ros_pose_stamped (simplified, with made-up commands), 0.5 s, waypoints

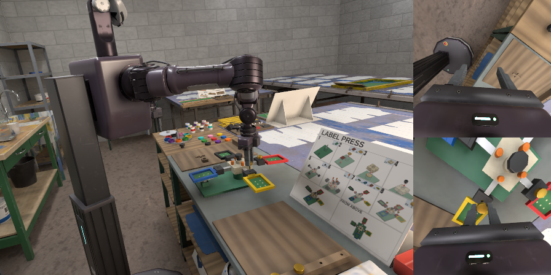R 455 -297 133, 2 2 -100, 96 27 2, 24. L 356 288 212, 0 0 -100, 100 5 0, 70. Base. Camera -350 -961 575, 63 72 -29, 73 -67 -9
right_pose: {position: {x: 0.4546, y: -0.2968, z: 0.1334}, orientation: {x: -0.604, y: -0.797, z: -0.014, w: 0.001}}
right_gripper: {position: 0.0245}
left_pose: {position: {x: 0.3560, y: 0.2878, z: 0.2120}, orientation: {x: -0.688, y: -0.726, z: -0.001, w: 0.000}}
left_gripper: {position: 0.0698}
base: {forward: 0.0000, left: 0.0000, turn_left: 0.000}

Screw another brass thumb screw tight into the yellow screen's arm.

right_pose: {position: {x: 0.4544, y: -0.2961, z: 0.1249}, orientation: {x: -0.604, y: -0.797, z: -0.002, w: 0.001}}
right_gripper: {position: 0.0136}
left_pose: {position: {x: 0.3560, y: 0.2880, z: 0.2119}, orientation: {x: -0.688, y: -0.726, z: 0.000, w: 0.000}}
left_gripper: {position: 0.0703}
base: {forward: 0.0001, left: 0.0000, turn_left: 0.000}
